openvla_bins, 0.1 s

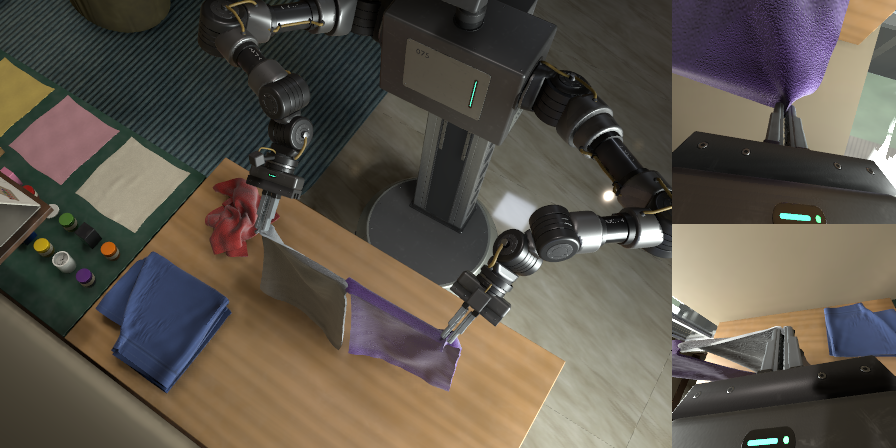R -158 0 1385, -30 95 9, -91 -31 29, 4. L 222 217 1263, -60 78 18, 74 62 -24, 4. Base. Camera 2482, -3 -45 -89

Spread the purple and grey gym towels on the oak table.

129 129 137 131 130 126 0 131 130 136 132 129 128 7 128 128 128
